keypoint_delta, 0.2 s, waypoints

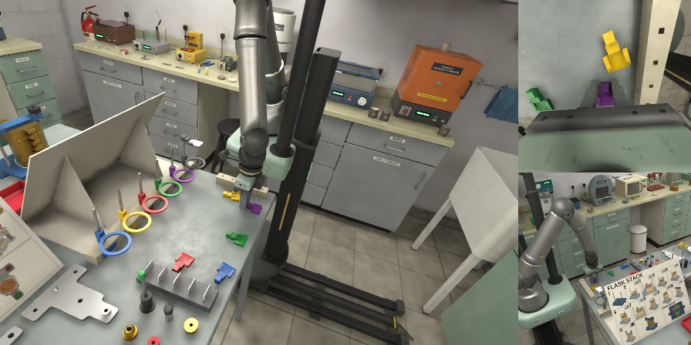R 38 574 631, 0 100 0, 32 0 95, 24. Base. Camera 591, 8 58 81, 99 -14 0

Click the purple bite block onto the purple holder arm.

R500500500508500523492500477 B500500500
